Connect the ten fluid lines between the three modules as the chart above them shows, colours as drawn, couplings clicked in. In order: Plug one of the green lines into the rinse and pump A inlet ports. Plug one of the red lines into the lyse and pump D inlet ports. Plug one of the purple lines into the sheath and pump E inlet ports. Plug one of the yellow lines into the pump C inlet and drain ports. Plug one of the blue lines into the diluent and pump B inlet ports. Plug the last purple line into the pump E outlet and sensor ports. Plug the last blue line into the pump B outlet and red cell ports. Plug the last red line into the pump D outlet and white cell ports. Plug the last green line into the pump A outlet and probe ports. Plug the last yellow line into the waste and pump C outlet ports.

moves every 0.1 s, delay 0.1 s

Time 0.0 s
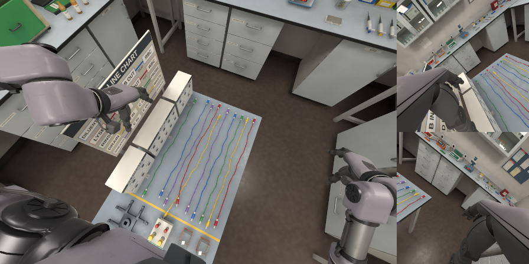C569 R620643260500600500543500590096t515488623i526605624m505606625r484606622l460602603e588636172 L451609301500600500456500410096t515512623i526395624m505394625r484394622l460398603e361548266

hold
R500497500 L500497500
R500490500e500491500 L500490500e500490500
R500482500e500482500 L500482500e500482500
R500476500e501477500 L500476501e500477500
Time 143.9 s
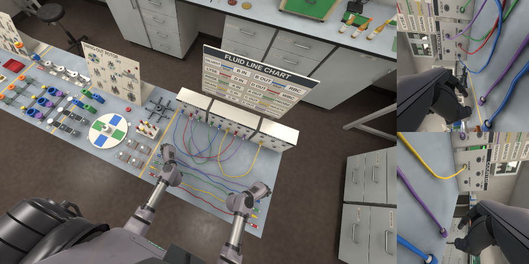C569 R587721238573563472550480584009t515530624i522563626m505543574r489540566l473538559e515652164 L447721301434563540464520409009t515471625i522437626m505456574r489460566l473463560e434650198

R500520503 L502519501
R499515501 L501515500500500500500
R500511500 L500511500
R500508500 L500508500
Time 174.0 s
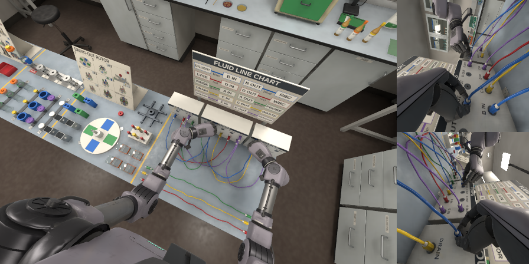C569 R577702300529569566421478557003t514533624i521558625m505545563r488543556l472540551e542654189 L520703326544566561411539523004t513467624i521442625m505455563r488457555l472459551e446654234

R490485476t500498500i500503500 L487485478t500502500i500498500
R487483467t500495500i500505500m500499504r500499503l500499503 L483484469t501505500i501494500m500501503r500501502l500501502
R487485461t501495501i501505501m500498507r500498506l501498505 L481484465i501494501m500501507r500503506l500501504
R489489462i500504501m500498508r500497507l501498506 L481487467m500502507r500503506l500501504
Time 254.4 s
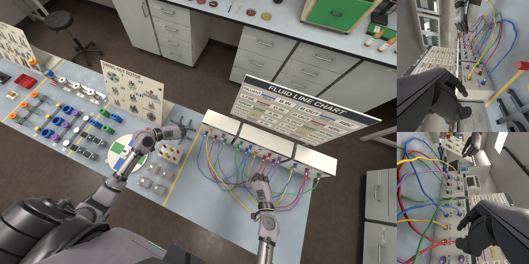C569 R578703252557558558453465581012t513527624i522566628m505544574r489540566l473538559e530645138 L476692321533569565405522525011t515472625i522435625m505456574r489460566l473462559e405650225

R502506466503527504500i500498498
R502505469502526504500t501501501i500497499e463493496
R503505471502526503500i500499500e467493501
R502507471501527503500i500499500
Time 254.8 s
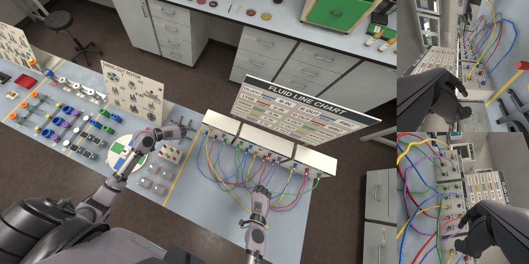C569 R580705237572560536488460591012t514527624i522565626m505544574r489540566l473538559e516641135 L476692321532569565405522524011t515472625i522435625m505456574r489460566l473462559e405650225

R503509469499529503500t500501500
R503510469498529503500t500501500i500499500
R503513469496529503500
R504515469495528503500
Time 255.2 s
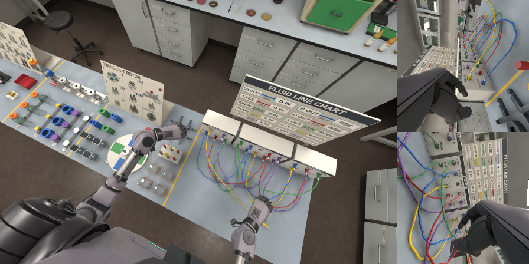C569 R581709224577563508523460589011t515528624i522564626m505544574r489540566l473538559e509640136 L476693321532569565405521524011t515472625i522435625m505456574r489460566l473462559e405650225

R505517469493528503500
R506519469491528503500
R505519472490524503500
R504516478490519502500
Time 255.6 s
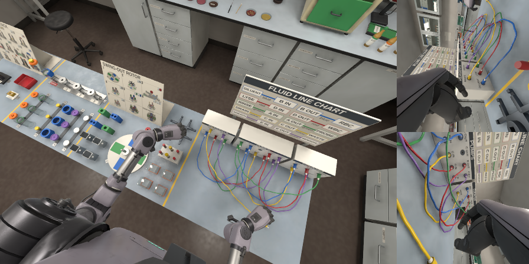C569 R582717207568566468562471573010t515529625i522564626m505544574r489540566l473538559e508643143 L476692321532569565405521524011t515472625i522435625m505456574r489460566l473462559e405650225

R503511484492514501500
R503507491495509501500
R502504496497504500500
hold
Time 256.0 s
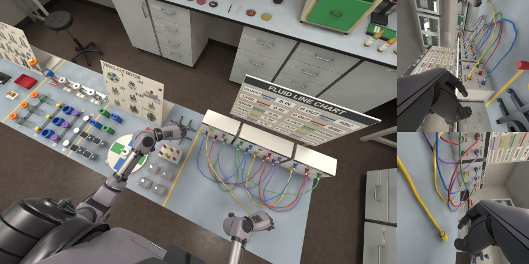C569 R583721200560563450574479564010t515529625i522564626m505544574r489540566l473538559e511645146 L476692321532569565405521524011t515472625i522435625m505456574r489460566l473462559e405650225

hold
hold
hold
R501510499500500501500
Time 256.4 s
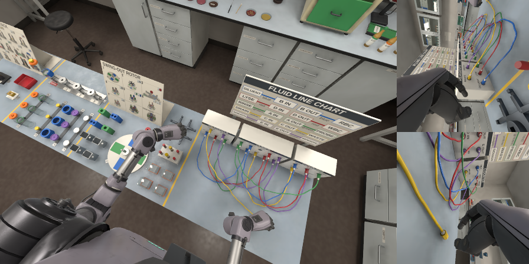C569 R583721200560562450574480564010t515529625i522564626m505544574r489540566l473538559e510645146 L476693321532569565405522524011t515472625i522435625m505456574r489460566l473462559e405650225

R502520498500499501500
R502519499
R500514500
R500511500
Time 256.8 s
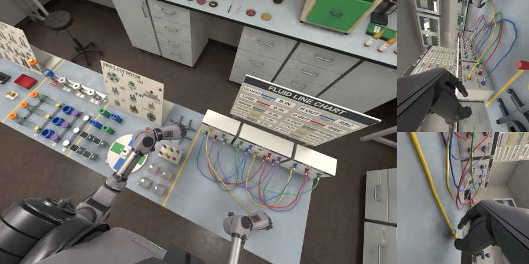C569 R584728200560563450574480564010t515529625i522564626m505544574r489540566l473538559e513647148 L476692321532569565405521524011t515472625i522435625m505456574r489460566l473462559e405650225

R500508500
R500505500
hold
Rt503500500
